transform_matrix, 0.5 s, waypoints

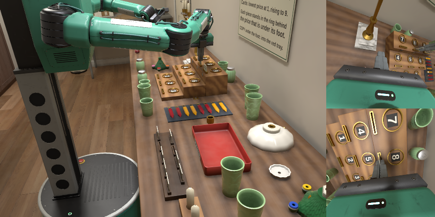R 645 80 898, 0 17 -99, 100 -1 0, 1. L 562 356 945, 66 -26 -70, -8 -96 27, 0. Base. Camera 304 -1229 1313, 9 89 -46, 99 -14 -6
right matrix: 0.009 1.000 0.002 0.645 0.986 -0.009 0.167 0.080 0.167 0.000 -0.986 0.898; gripper: 0.001
left matrix: 0.744 -0.082 0.663 0.562 0.123 -0.959 -0.257 0.356 0.656 0.273 -0.703 0.945; gripper: 0.000
base: 0.000 0.000 0.000

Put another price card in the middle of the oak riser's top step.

right matrix: 0.007 1.000 0.002 0.645 0.993 -0.007 0.119 0.080 0.119 0.001 -0.993 0.894; gripper: 0.000
left matrix: 0.744 -0.082 0.663 0.562 0.123 -0.959 -0.256 0.356 0.657 0.272 -0.703 0.945
